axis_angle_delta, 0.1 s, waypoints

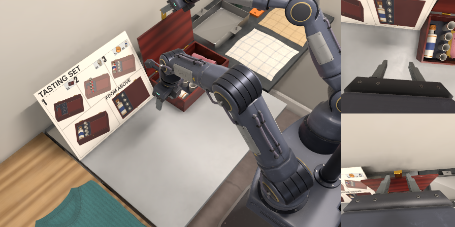R 755 -104 325, 70 -1 -71, 0 -100 0, 45. L 554 152 158, 16 0 -99, 0 -100 0, 60. Base. Camera 23 764 1149, 39 -47 -80, -76 -64 1

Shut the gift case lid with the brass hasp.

right position: 0.0 -0.1 0.1; rotation: 0.77 -0.60 0.20 0.3
left position: -1.1 1.0 0.4; rotation: -0.37 0.93 0.08 0.5
base: 0.0 -0.1 0.0
